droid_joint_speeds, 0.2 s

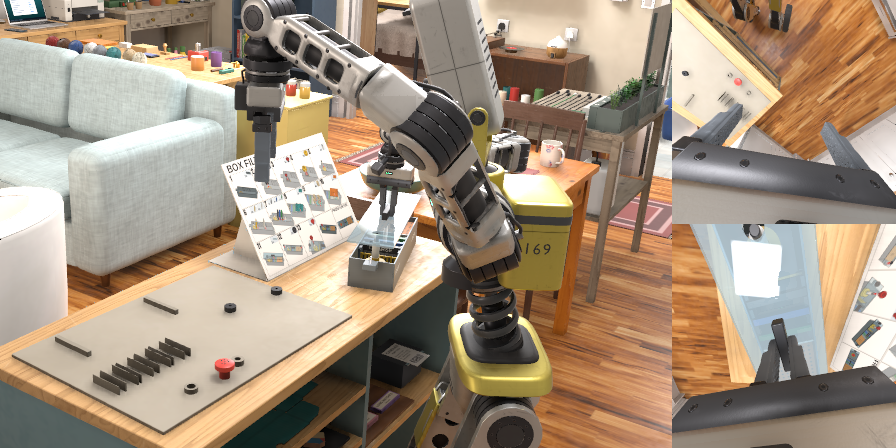R joints 102 129 -99 107 -97 92 -97, 143 -590 145, 1 -1 -100, 97 -25 1, 14. L joints 154 36 -122 78 -45 111 -144, 392 242 511, 0 0 -100, 0 100 0, 110. Torso joints 449. Base. Camera 303 1457 878, -1 -94 -35, -100 0 5

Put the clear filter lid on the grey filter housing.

[-0.04, -0.01, -0.06, -0.02, 0.00, -0.09, 0.00, 1.00, 0.00, 0.00, 0.00, -0.01, 0.00, 0.00, 0.00, 0.00, -0.001, 0.000, 0.000, 0.00]
